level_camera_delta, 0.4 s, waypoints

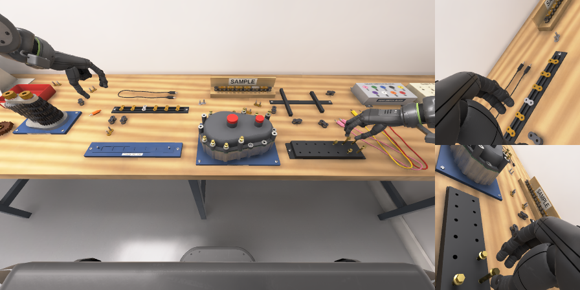R 443 398 343, -10 99 7, -80 -12 58, 16, tips 12 25 105, 20 54 106, 6 54 106, -8 34 55, -18 33 50. L -360 278 416, 1 100 0, -39 0 -92, 46, tips 13 -10 104, 20 -69 105, 5 -68 105, -8 -34 55, -18 -33 50. Base. Head 0 53. Camera 1349, 0 80 60, 100 0 0

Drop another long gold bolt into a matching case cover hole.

R500512499500500500495t500504500i500496500m500496500r500500499l500500500 L500500500500500500501t500500500i500500500m500500500r500500500l500500500
